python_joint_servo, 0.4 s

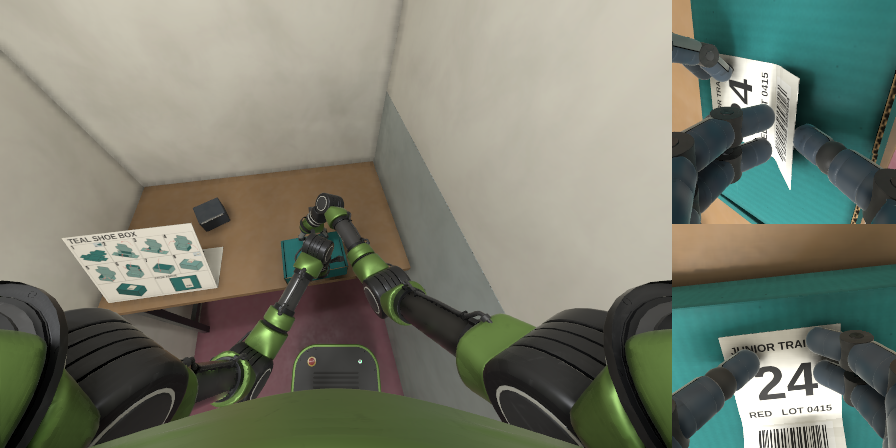R joints -26 28 60 39 -79 100, 562 90 104, 0 0 -100, 20 -98 0, 30, tips 0 -24 145, 12 22 146, -12 25 147. L joints -28 -2 103 2 -105 39, 476 70 117, 56 13 -82, -80 -14 -58, 11, tips 0 14 145, 12 -14 147, -12 -14 146. Torso joints 749. Base. Head 0 57. Camera 104 1 941, 54 0 -84, 0 -100 0
right.servo_j([-0.455, 0.487, 1.052, 0.683, -1.381, 1.751])
right.gripper.move(0.030)
right.move_thumb(0.000, -0.024, 0.145)
right.move_index(0.012, 0.022, 0.146)
right.move_middle(-0.012, 0.025, 0.147)
left.servo_j([-0.481, -0.042, 1.798, 0.035, -1.831, 0.681])
left.gripper.move(0.011)
left.move_thumb(0.000, 0.014, 0.145)
left.move_index(0.012, -0.014, 0.147)
left.move_middle(-0.012, -0.014, 0.146)
torso.move(0.749)
base.move(0.000, 0.000, 0.000)
head.move(0.000, 0.996)

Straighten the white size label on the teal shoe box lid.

right.servo_j([-0.453, 0.494, 1.026, 0.687, -1.368, 1.737])
right.gripper.move(0.033)
right.move_thumb(0.000, -0.025, 0.146)
right.move_index(0.012, 0.024, 0.147)
right.move_middle(-0.012, 0.026, 0.148)
left.servo_j([-0.511, -0.074, 1.847, 0.046, -1.861, 0.706])
left.gripper.move(0.012)
left.move_thumb(0.000, 0.015, 0.145)
left.move_index(0.012, -0.014, 0.146)
left.move_middle(-0.012, -0.013, 0.146)
